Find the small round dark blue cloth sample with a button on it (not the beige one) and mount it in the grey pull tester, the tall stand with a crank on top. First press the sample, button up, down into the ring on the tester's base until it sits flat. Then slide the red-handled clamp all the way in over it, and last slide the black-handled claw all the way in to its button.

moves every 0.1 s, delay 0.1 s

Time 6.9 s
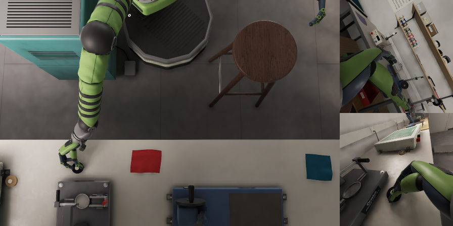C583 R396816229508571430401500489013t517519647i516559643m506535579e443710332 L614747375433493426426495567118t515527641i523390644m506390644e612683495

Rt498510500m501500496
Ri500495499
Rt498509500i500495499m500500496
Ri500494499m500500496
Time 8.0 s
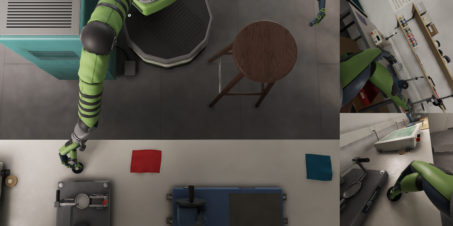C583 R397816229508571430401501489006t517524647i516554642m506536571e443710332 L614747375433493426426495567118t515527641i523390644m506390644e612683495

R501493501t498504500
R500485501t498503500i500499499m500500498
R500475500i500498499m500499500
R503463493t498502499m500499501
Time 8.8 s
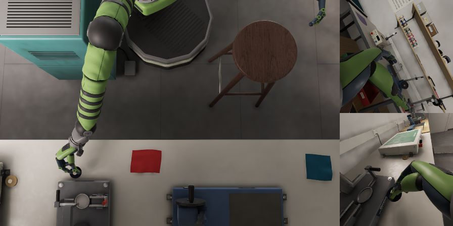C583 R399804223508572431401501489005t516524647i515554643m506535571e449705334 L614747375433493426426495567118t515527641i523390644m506390644e612683495

R518488462499498500500
R514492470
R512493475
R508494483
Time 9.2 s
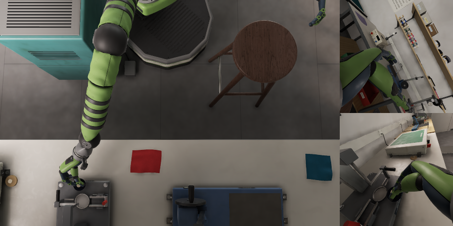C583 R405800211510571431401501487005t516524647i515554643m506535572e452711330 L614747375433493426426495567118t515527641i523390644m506390644e612683495

R505496490
hold
hold
hold
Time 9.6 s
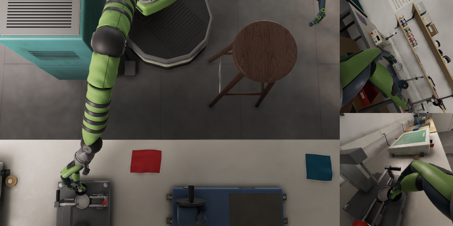C583 R406799208510571431401501487005t516524647i515554643m506535572e450712330 L614747375433493426426495567118t515527641i523390644m506390644e612683495

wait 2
R500500491
R499501481
R498503472
R497504469
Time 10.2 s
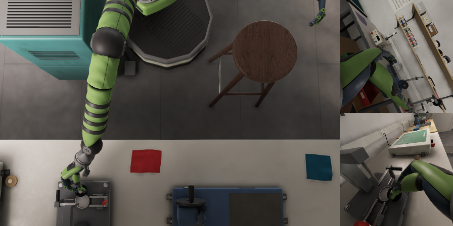C583 R406800206510571431401501487005t516524647i515554643m506535572e449714329 L614747375433493426426495567118t515527641i523390644m506390644e612683495

R498507473
R498509480
R499510488
R500511495
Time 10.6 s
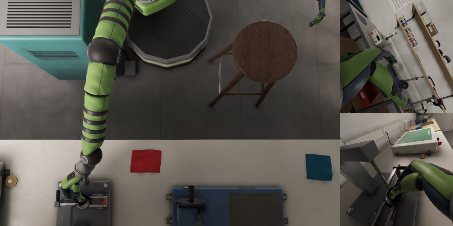C583 R406802197510572431401501487005t516524647i515554643m506535572e444725326 L614747375433493426426495567118t515527641i523390644m506390644e612683495

R500510499
R500509501
R500507501
R500507501
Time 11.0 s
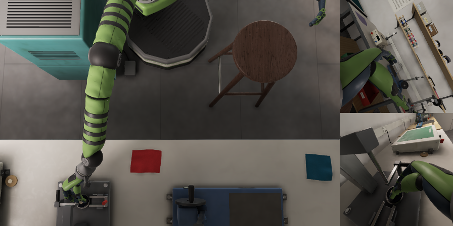C583 R406806195510571431401501487005t516524647i515554643m506535572e444729324 L614747375433493426426495567118t515527641i523390644m506390644e612683495

R500505501
hold
hold
hold
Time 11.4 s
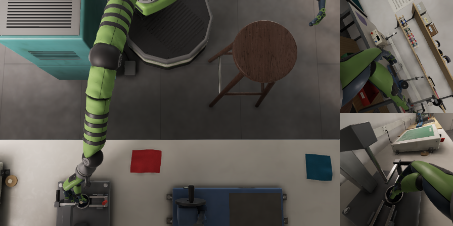C583 R406807195510571430401501487006t517524647i515554642m506535572e444730324 L614747375433493426426495567118t515527641i523390644m506390644e612683495

R500501502t499502500i500499500
R500500502t500501500i500501500m500501500
R500498502t500499500m500501500
R500496502t500498500i500502500m500499500
R501492502t500497500i500503500m500499500
R502486504t499496500i500504500
R507481511i500505501m500500502
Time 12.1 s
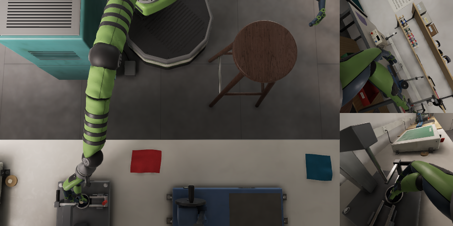C583 R406806195510571431401501487009t518521647i516556642m506535572e444730324 L614747375433493426426495567118t515527641i523390644m506390644e612683495

R514479518t498498500i500505501m500498504
R530480521t498499500m500499506
R547482520i500503501m500499506e535464509
R559486515t498500500m501499505
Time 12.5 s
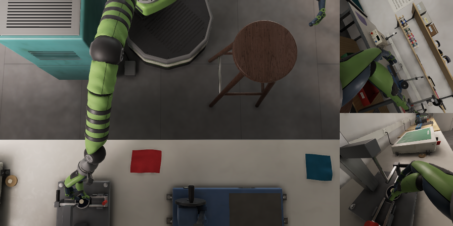C583 R413800200510571430401501487014t517518647i515562643m506534576e450718327 L614747375433493426426495567118t515527641i523390644m506390644e612683495

R561488509m501499504
R550492500m500500503
R537495492m500500503
R522499484
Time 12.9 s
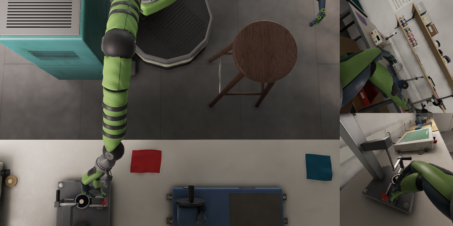C583 R429798201510571430401501488015t517518647i515563644m506534578e459714328 L614747375433493426426495567118t515527641i523390644m506390644e612683495

R511501479
R496502482
R485501488
R477500494
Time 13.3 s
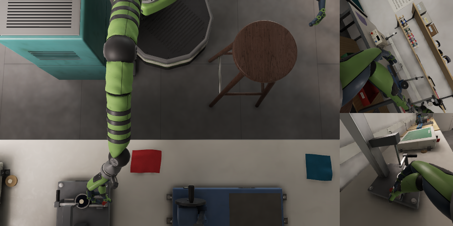C583 R431798196510571431401501487015t517518647i515563644m506534578e458719326 L614747375433493426426495567118t515527641i523390644m506390644e612683495

R472499499
R470498500
R470499501
R474498501t498502500
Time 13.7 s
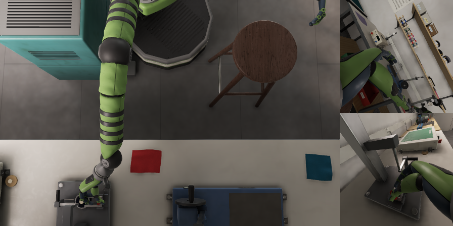C583 R422799195510571431401501487016t516517647i515563644m506533578e452722325 L614747375433493426426495567118t515527641i523390644m506390644e612683495

R479498501
R485498501t498503499m500500503
R487498501
Ri499504501
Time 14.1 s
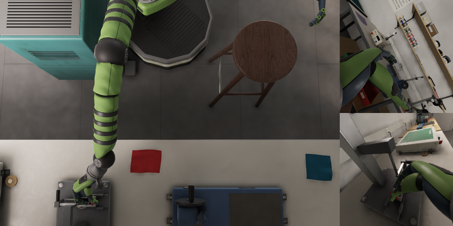C583 R418799195510571430401501487011t515519647i516558643m506534579e450723325 L614747375433493426426495567118t515527641i523390644m506390644e612683495

Ri499507501m500500503
Ri499509502 L499499501
Rt498500499i500507501
Rm500500503
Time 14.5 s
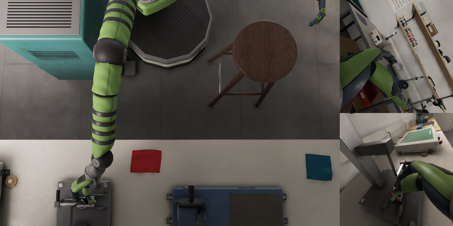C583 R417799195510571430401502487015t515518647i515564644m506534579e449723325 L614747375433493426426495567118t515527641i523390644m506390644e612683495

hold
hold
R500497502t499501498i501501500
R503494506i501500500
R503486514
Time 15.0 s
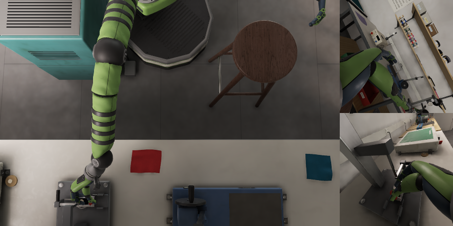C583 R417799195510571430401502487015t515520646i515566644m506534580e449723326 L614747375433493426426495567118t515527641i523390644m506390644e612683495

R499478523i500499500
R485473528i500498500m500500502e501462516
R467473530t500495498 L500499502
R450476527t500494498i500498500m500500502
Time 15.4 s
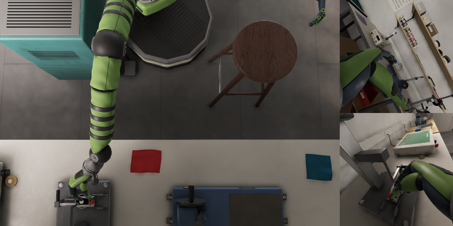C583 R413792202510571430401501487010t516524646i515565644m506534581e450712330 L614747375433493426426495567118t515527641i523390644m506390644e612683495

R439479524
R437482520
R440485516
R452494509t499494498
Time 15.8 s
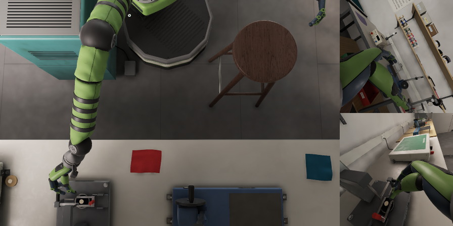C583 R397787207510571430401501487010t516524647i515564644m506534582e443708333 L614747375433493426426495567118t515527641i523390644m506390644e612683495

R465503502
R480512496
R491517492
R502516492 L500499502
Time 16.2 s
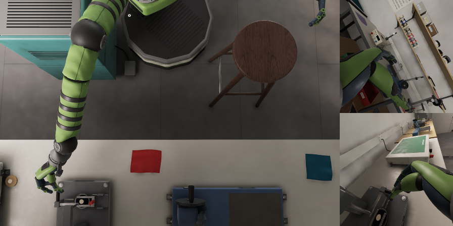C583 R387788208510571431401501487010t517524647i515564644m506534582e435710334 L614747375433493426426495567118t515527641i523390644m506390644e612683495

R511513493
R519507496
R525503499
R528500500
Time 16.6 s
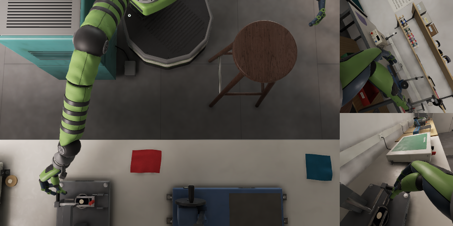C583 R389793205510571431401501487010t517524647i515565644m506534582e436715331 L614747375433493426426495567118t515527641i523390644m506390644e612683495

R529499501i500498499
R525498501
R520498501i500497499e515497498
R514498501
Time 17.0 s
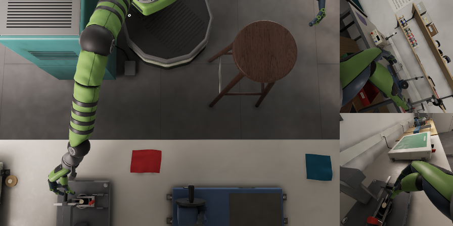C583 R398793205510571430401501487010t517524647i515565644m506534582e442712331 L614747375433493426426495567118t515527641i523390644m506390644e612683495

R512498501
Rt499494499
R505498501i500497499m500499500
hold
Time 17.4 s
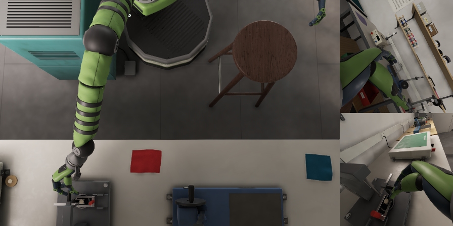C583 R401793205510571430401501488012t517522647i515566644m506534582e445712331 L614747375433493426426495567118t515527641i523390644m506390644e612683495

R502499501i500495499
hold
Ri500494499
Rt499494499i500495499
R498498503t499489499i500501499
R496495505t499484498i500509499
R494489512t499484498i500512499
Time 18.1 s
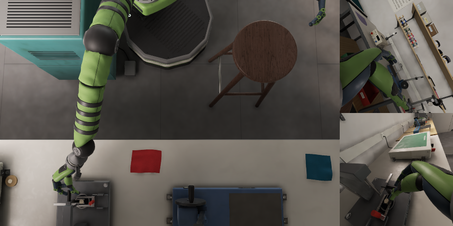C583 R401793205510571430401501488016t516519647i515566644m506533582e445712331 L614747375433493426426495567118t515527641i523390644m506390644e612683495

R494481519i500511499m500501500
R496472530i500505500
R498466539
R500463547t499497500m501500499
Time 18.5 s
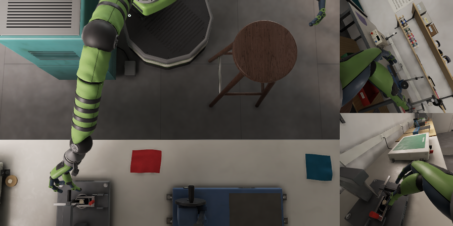C583 R400787211510571430401501487036t516505646i515579643m506534582e446703336 L614747375433493426426495567118t515527641i523390644m506390644e612683495

R500462553
R500465553
R500468549
R500475540
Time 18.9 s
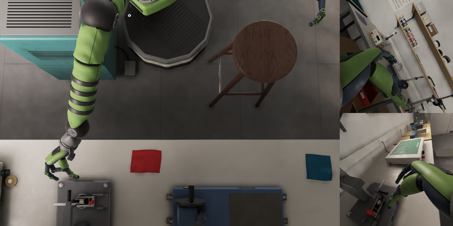C583 R399777223510571430401501487038t516503646i515579643m506534582e447691344 L614747375433493426426495567118t515527641i523390644m506390644e612683495

R501481530
R501488519
hold
hold
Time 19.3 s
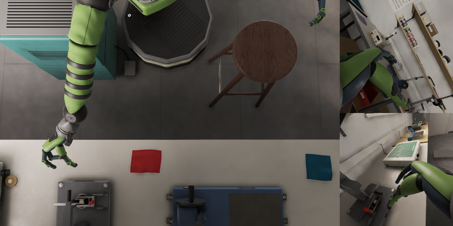C583 R399771234510571430401501487038t516503646i515579643m506534582e446682353 L614747375433493426426495567118t515527641i523390644m506390644e612683495

hold
hold
hold
hold
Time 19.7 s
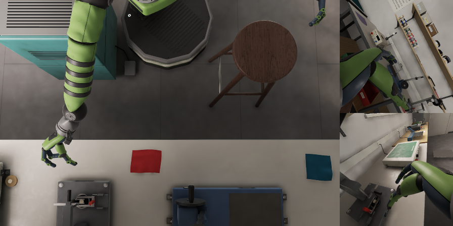C583 R399770235510571431401501487038t516503646i515579643m506534582e446681354 L614747375433493426426495567118t515527641i523390644m506390644e612683495

hold
hold
hold
hold
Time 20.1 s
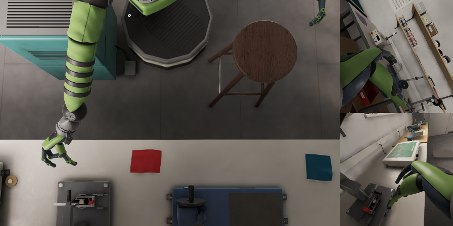C583 R399770235510571431401501487038t516503646i515579643m506534582e446681354 L614747375433493426426495567118t515527641i523390644m506390644e612683495

done
